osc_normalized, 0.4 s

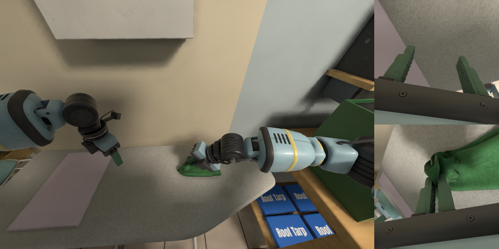R 460 -1 930, 22 63 -75, -26 -70 -66, 7. L 425 284 1003, 0 1 -100, -49 -87 0, 66. Base. Head 2 40. Camera 161 1 1391, 76 2 -64, 3 -100 0

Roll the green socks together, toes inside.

[-0.043, -0.105, -0.080, 0.400, -0.116, 0.210, 0.89, 0.000, 0.000, 0.000, 0.000, 0.000, 0.000, -0.20, 0.000, 0.000, 0.000, 0.000, 0.000]
